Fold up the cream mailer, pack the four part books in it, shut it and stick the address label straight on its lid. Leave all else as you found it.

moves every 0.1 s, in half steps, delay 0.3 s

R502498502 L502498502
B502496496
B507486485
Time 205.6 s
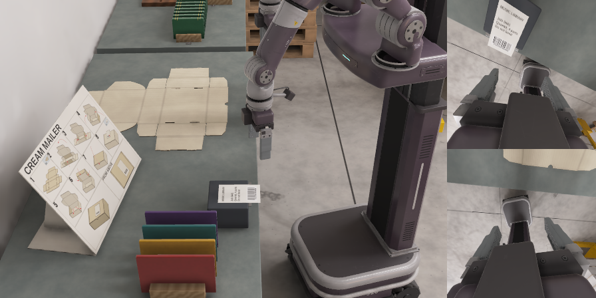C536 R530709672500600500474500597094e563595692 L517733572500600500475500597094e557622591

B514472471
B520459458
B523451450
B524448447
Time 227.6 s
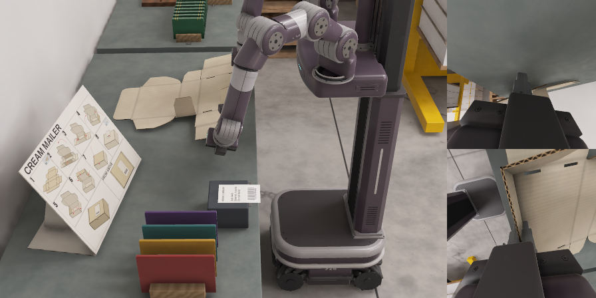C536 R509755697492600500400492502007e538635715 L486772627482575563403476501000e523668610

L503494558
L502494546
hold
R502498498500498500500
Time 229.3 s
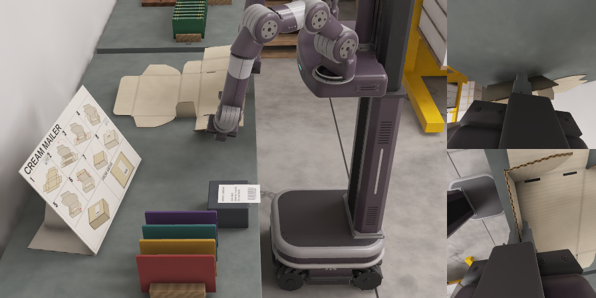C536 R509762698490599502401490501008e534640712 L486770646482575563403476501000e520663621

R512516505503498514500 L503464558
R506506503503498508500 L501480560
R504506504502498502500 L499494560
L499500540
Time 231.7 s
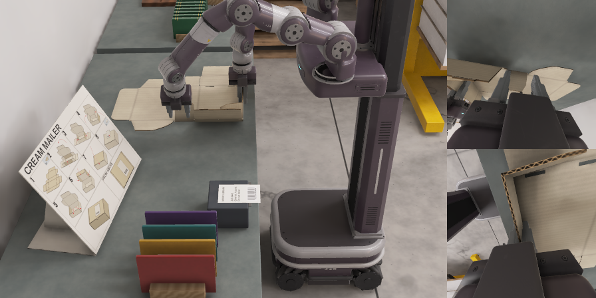C536 R508772697500600501400500501008e531651712 L455756658501594534400500502053e508658645

L514558519486500501500
L510550505
L506526501
L502506500500500500503
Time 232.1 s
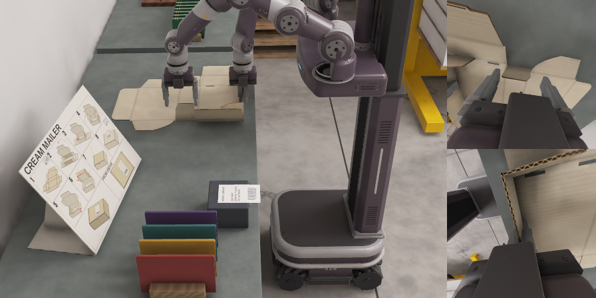C536 R508772697500600500400500501007e531651712 L456759672500600502400500501087e509657664

hold
hold
hold
hold
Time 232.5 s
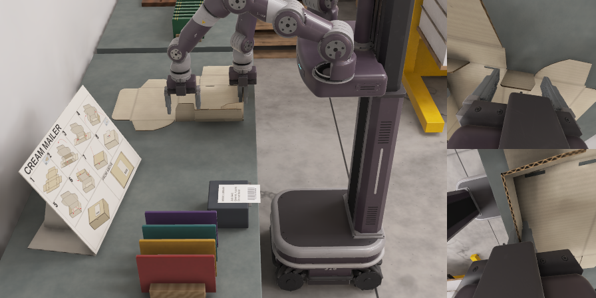C536 R508772697500600500400500501007e531651713 L457766673500600500400500501090e507661665

hold
L524494504501500510497
L547488508502500518504
L555476505499500514500
L550468502
L552470500500500496500
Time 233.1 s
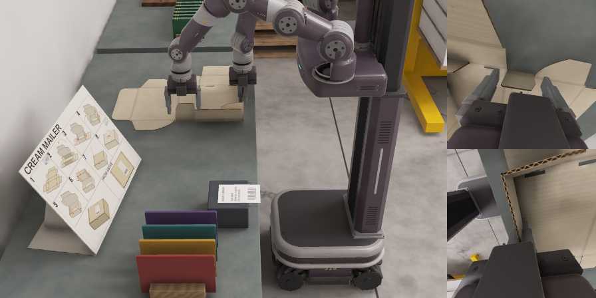C536 R508772697500600500400500501007e531651713 L459766673498600500400498501088e508659666

L556476499
L562488499499500490500
L564496499499500486494
L562504499501500484500
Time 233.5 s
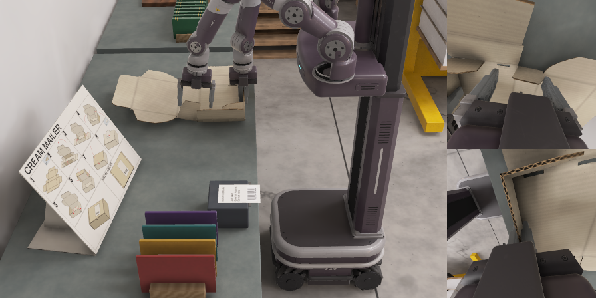C536 R509772697501600500400501500007e531651713 L468759674489599500401489501094e516647666

L558512499500500482488
L552522498
R498500500 L544528498499498484485
L532526501
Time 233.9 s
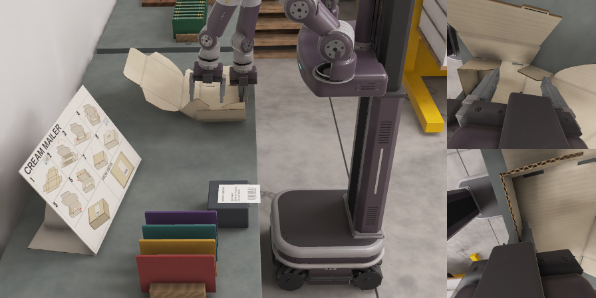C536 R509772697501600500400501500007e530651713 L479755674492600500400492501090e521641666

L518520504501500490487
L509520507
L505518508499500494491
L503518510499500494500
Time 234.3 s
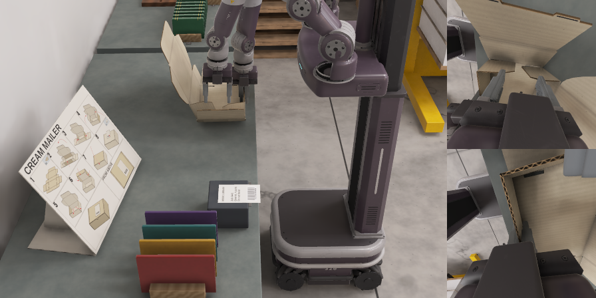C536 R509772697500600500400500500007e530651713 L487757674496600500400496501067e523640666

L501512510
hold
hold
L500510502
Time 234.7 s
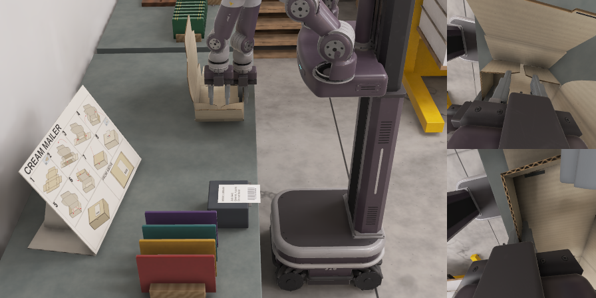C536 R508772697500600500400500501007e530651713 L488759675499600500400499501043e522641668

hold
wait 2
R502502502500500500519
hold
hold
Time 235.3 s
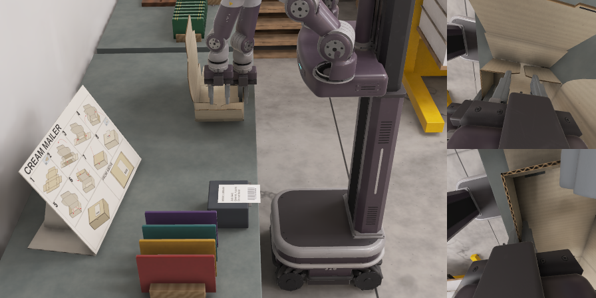C536 R509772697500600500400500501007e530651713 L488759676499600500400499501043e521641668

R500498500
R500478500
R500444500
R500422500498500500500
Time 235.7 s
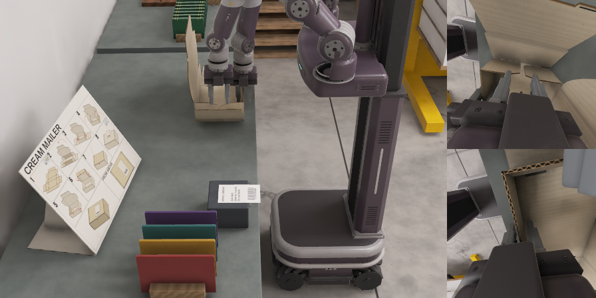C536 R509772697500600500400500501026e530651712 L488759676499600500400499501043e521641668

R498422502496502500503
R502436526492504499511
R507458562486506499500
R511478599480506500510
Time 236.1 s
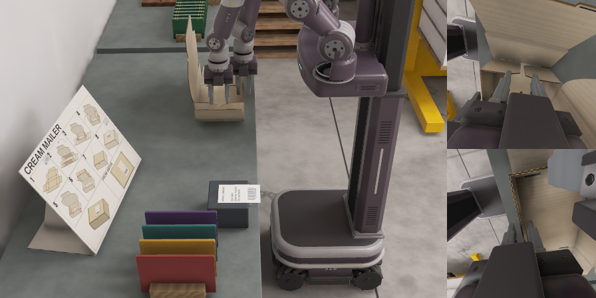C536 R509760697499600499400499501027e535644716 L488759676499600500400499501043e521641668

R511488626478506500500
R507492634478508500508
R501498630478510502500
R489504629478510502508
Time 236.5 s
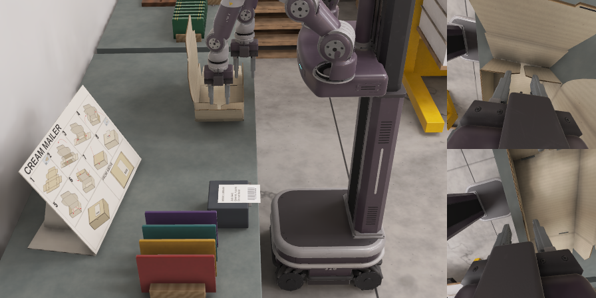C536 R511752713499599487400500505047e540635729 L488759676499600500400499501043e521641668

R475508631476510502500
R472512617476510502508
R474516595476510502500
R485536559472510504500
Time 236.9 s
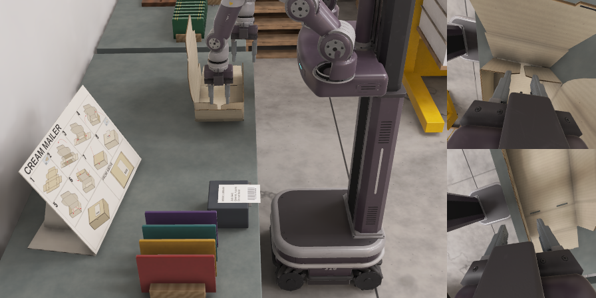C536 R510752741496595469401500512063e543636751 L488759676499600500400499501043e521641668

R498570526466510507500
R488574497472508504500
R452544480
R429516464498502502500
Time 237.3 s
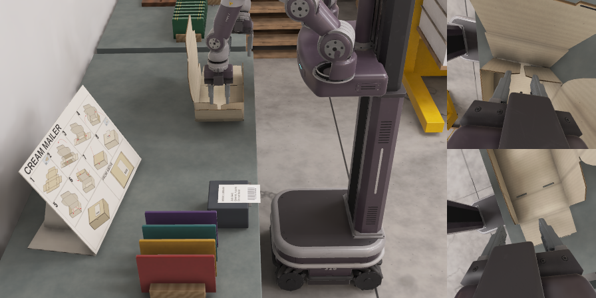C536 R505758758491586450402500518071e539645770 L488759676499600500400499501043e521641668

R425502450
R442500437
R463500423
R489498415500502500500
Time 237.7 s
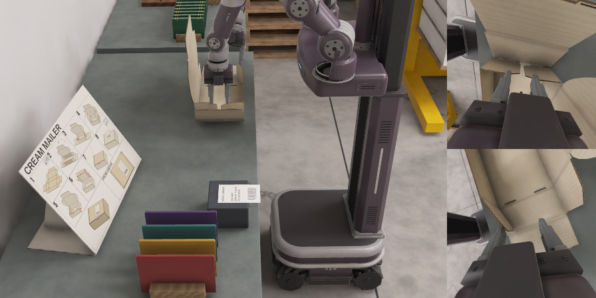C536 R495766754488581442402500521072e531658774 L488759677499600500400499501043e521641668

R513498413
R531498421
R542498432500500500500
R536498455
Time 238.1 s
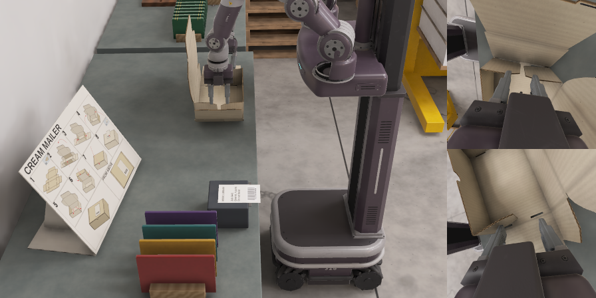C536 R489766737488581443402500521071e526659764 L488759676500600500400500501043e521641668

R520500480e503494490
R502500520e491498517 Le490506501
R483500564
R474500595
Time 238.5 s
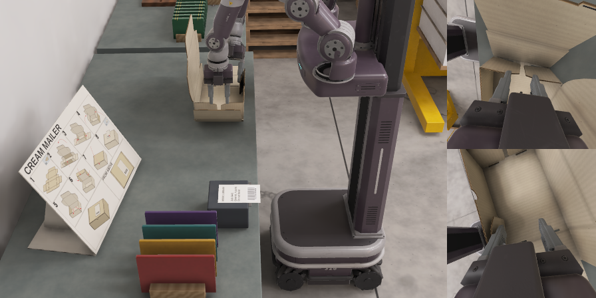C536 R495766725487581443402500522071e529656755 L488759676500600500400500501043e521641668

R473498607
R481498584
R492500543
hold
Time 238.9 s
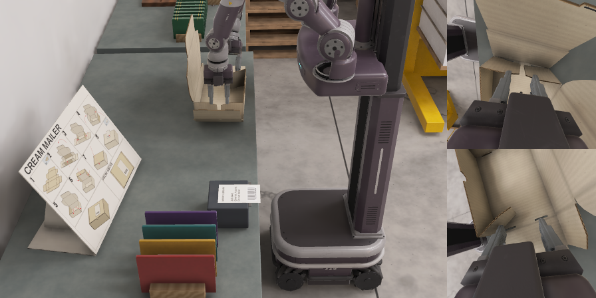C536 R492766740488581442402500521071e527657763 L488759676500600500400500501043e521641668

hold
hold
hold
R500498498
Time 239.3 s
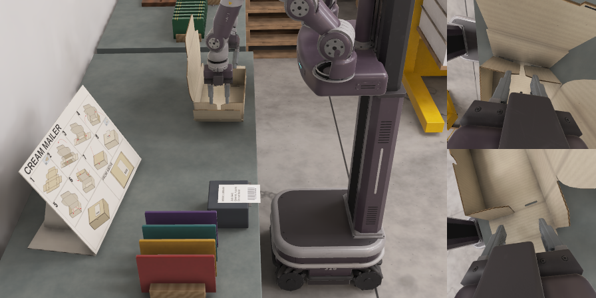C536 R491766748488581442402500521071e527659770 L488759676499600500400499501043e521641668

R500498496
R499498494
R500498496
hold
hold
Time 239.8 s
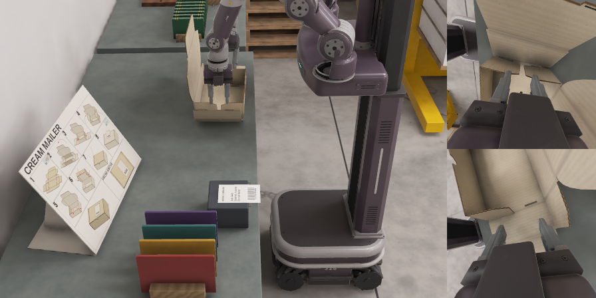C536 R490766748488581443402500521071e527659770 L488759676499600500400499501043e521641668

R472476524
R440456549
R420464545
R418488521
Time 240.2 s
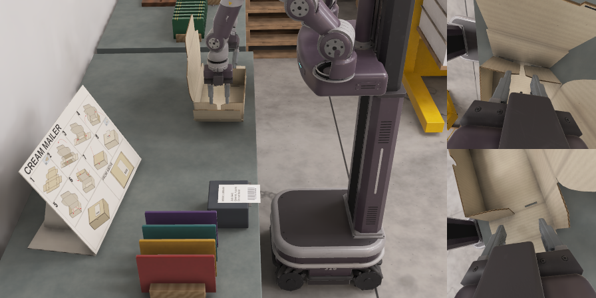C536 R490766748488581442402501521071e527658770 L488759676499600500400499501043e521641668

R451516496
R494534482
R536530481
R567514484
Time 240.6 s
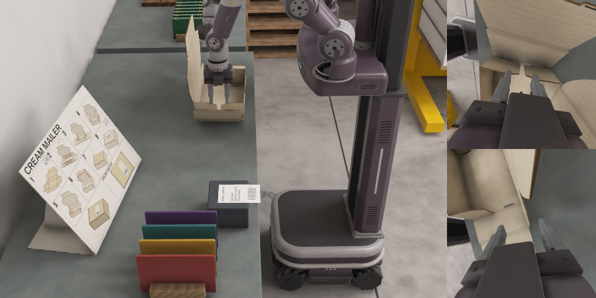C536 R474761756488581443402501521071e522660773 L488759676500600500400500501043e521641668

R574502472
R570500452
R548500430
R521498418500500500505
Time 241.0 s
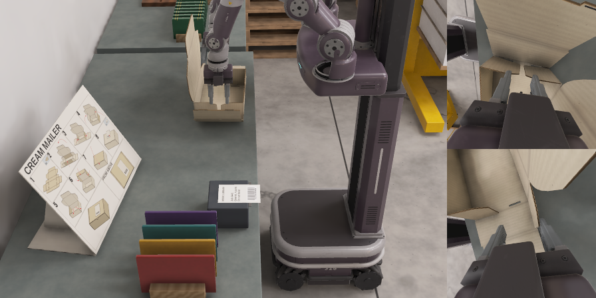C536 R483766753487581443402500522072e523662772 L488759676499600500400499501043e521641668

R496498410
R478498410500498498518
R467498415
R466498427498500500500
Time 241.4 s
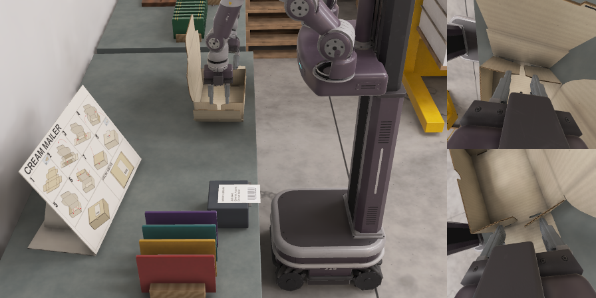C536 R490766738487581443402500522077e527657764 L488759676500600500400500501043e521641668

R476498458
R492496495498500502496
R510492543
R525484578506498501487
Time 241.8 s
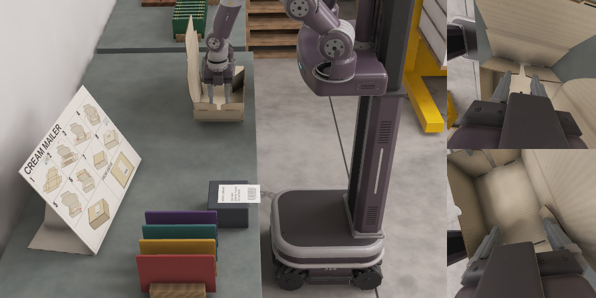C536 R484766721488581443402501522092e524658753 L488759676499600500400499501043e521641668

R527454576536494501500
R521432552568488502500
R510452521576478496500
R502490500567474486500
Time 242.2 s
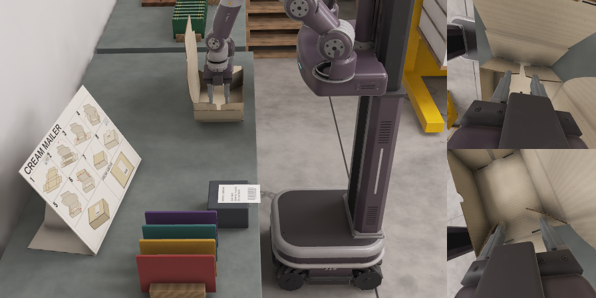C536 R487763732488583446402499521075e526657757 L488759676499600500400499501043e521641668

R496514496553478485493
R496516498530488493500
R500514498510496497486
R504512496502498500500
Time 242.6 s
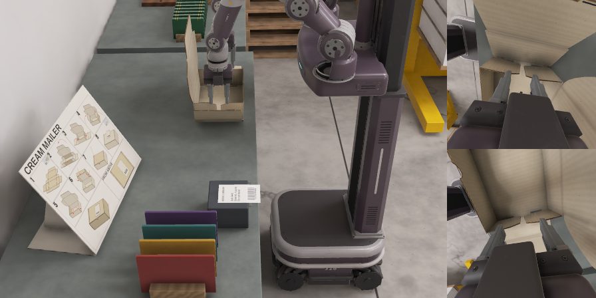C536 R489756736498600491400498504068e529641745 L488759676499600500400499501043e521641668

R505514494502500500490
R503516492500500498500
R501512492
R501512494
